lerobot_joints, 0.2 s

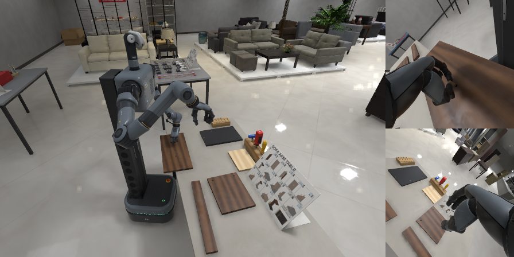R joints 12 67 19 123 87 -90 -1, 494 -339 1255, 1 1 -100, 82 58 1, 41, tips 17 18 123, 26 76 124, 6 75 124, -15 76 121. L joints -13 44 -48 114 51 -47 -58, 243 104 760, -1 -1 -100, 1 100 -1, 0, tips 17 -36 108, 25 -54 109, 6 -44 68, -13 -41 61. Torso joints 798. Base. Camera 527 -1222 1799, -8 83 -56, 100 8 -1
{"right_j1.pos": 11.7, "right_j2.pos": 66.7, "right_j3.pos": 18.6, "right_j4.pos": 123.1, "right_j5.pos": 86.6, "right_j6.pos": -89.7, "right_j7.pos": -1.2, "right_grip.pos": 43, "right_thumb_x.pos": 16.6, "right_thumb_y.pos": 17.7, "right_thumb_z.pos": 123.4, "right_index_x.pos": 26.2, "right_index_y.pos": 75.8, "right_index_z.pos": 124.3, "right_middle_x.pos": 5.6, "right_middle_y.pos": 75.4, "right_middle_z.pos": 124.1, "right_ring_x.pos": -15.2, "right_ring_y.pos": 76.1, "right_ring_z.pos": 121.2, "left_j1.pos": -13.4, "left_j2.pos": 43.5, "left_j3.pos": -48.3, "left_j4.pos": 113.8, "left_j5.pos": 50.5, "left_j6.pos": -46.7, "left_j7.pos": -58.0, "left_grip.pos": 0, "left_thumb_x.pos": 17.2, "left_thumb_y.pos": -36.1, "left_thumb_z.pos": 107.8, "left_index_x.pos": 24.6, "left_index_y.pos": -54.4, "left_index_z.pos": 109.4, "left_middle_x.pos": 5.6, "left_middle_y.pos": -43.9, "left_middle_z.pos": 68.4, "left_ring_x.pos": -13.3, "left_ring_y.pos": -41.2, "left_ring_z.pos": 60.6, "t1.pos": 798.0, "forward.pos": 0.0, "left.pos": 0.0, "turn_left.pos": 0.0}

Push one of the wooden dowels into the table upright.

{"right_j1.pos": 11.7, "right_j2.pos": 66.7, "right_j3.pos": 18.7, "right_j4.pos": 123.1, "right_j5.pos": 86.6, "right_j6.pos": -89.7, "right_j7.pos": -1.2, "right_grip.pos": 43, "right_thumb_x.pos": 16.6, "right_thumb_y.pos": 17.5, "right_thumb_z.pos": 123.4, "right_index_x.pos": 25.7, "right_index_y.pos": 75.9, "right_index_z.pos": 124.3, "right_middle_x.pos": 5.6, "right_middle_y.pos": 75.4, "right_middle_z.pos": 124.0, "right_ring_x.pos": -15.6, "right_ring_y.pos": 76.1, "right_ring_z.pos": 121.2, "left_j1.pos": -13.2, "left_j2.pos": 43.0, "left_j3.pos": -48.7, "left_j4.pos": 112.9, "left_j5.pos": 50.5, "left_j6.pos": -46.4, "left_j7.pos": -58.3, "left_grip.pos": 0, "left_thumb_x.pos": 18.1, "left_thumb_y.pos": -39.0, "left_thumb_z.pos": 106.6, "left_index_x.pos": 24.6, "left_index_y.pos": -52.1, "left_index_z.pos": 108.2, "left_middle_x.pos": 5.6, "left_middle_y.pos": -44.0, "left_middle_z.pos": 67.7, "left_ring_x.pos": -13.5, "left_ring_y.pos": -41.2, "left_ring_z.pos": 60.7, "t1.pos": 798.0, "forward.pos": 0.1, "left.pos": 0.0, "turn_left.pos": 0.0}
